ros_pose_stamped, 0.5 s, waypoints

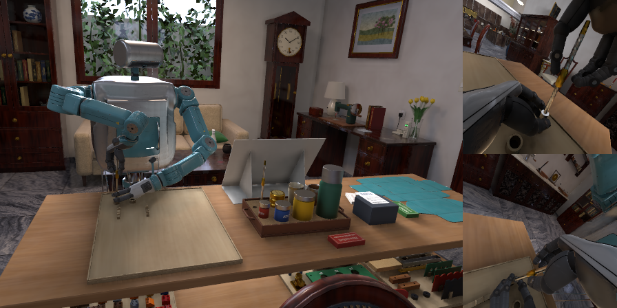R 442 -146 966, 0 0 -100, -90 -44 0, 24, tips 15 27 124, 24 66 125, 7 66 125. L 444 -148 865, -52 -74 -42, -82 57 0, 9, tips 15 -34 124, 24 -58 125, 6 -59 125. Base. Camera 1660 -302 1391, -85 45 -28, 45 89 6
right_pose: {position: {x: 0.4421, y: -0.1455, z: 0.9665}, orientation: {x: 0.848, y: -0.530, z: 0.000, w: 0.001}}
right_gripper: {position: 0.0244}
right_thumb: {thumb_x: 0.0151, thumb_y: 0.0269, thumb_z: 0.1242}
right_index: {index_x: 0.0237, index_y: 0.0662, index_z: 0.1253}
right_middle: {middle_x: 0.0065, middle_y: 0.0664, middle_z: 0.1248}
left_pose: {position: {x: 0.4438, y: -0.1477, z: 0.8650}, orientation: {x: 0.390, y: -0.747, z: 0.249, w: 0.478}}
left_gripper: {position: 0.0094}
left_thumb: {thumb_x: 0.0152, thumb_y: -0.0341, thumb_z: 0.1240}
left_index: {index_x: 0.0237, index_y: -0.0576, index_z: 0.1250}
left_middle: {middle_x: 0.0059, middle_y: -0.0594, middle_z: 0.1248}
base: {forward: 0.0000, left: 0.0000, turn_left: 0.000}

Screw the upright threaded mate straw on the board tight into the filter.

right_pose: {position: {x: 0.4461, y: -0.1438, z: 0.9664}, orientation: {x: 0.848, y: -0.530, z: 0.000, w: 0.001}}
right_gripper: {position: 0.0188}
right_thumb: {thumb_x: 0.0150, thumb_y: 0.0308, thumb_z: 0.1243}
right_index: {index_x: 0.0237, index_y: 0.0626, index_z: 0.1253}
right_middle: {middle_x: 0.0066, middle_y: 0.0636, middle_z: 0.1248}
left_pose: {position: {x: 0.4434, y: -0.1481, z: 0.8646}, orientation: {x: 0.390, y: -0.746, z: 0.249, w: 0.479}}
left_gripper: {position: 0.0000}
left_thumb: {thumb_x: 0.0158, thumb_y: -0.0492, thumb_z: 0.1190}
left_index: {index_x: 0.0226, index_y: -0.0515, index_z: 0.1228}
left_middle: {middle_x: 0.0056, middle_y: -0.0523, middle_z: 0.1219}
base: {forward: 0.0000, left: -0.0001, turn_left: 0.000}
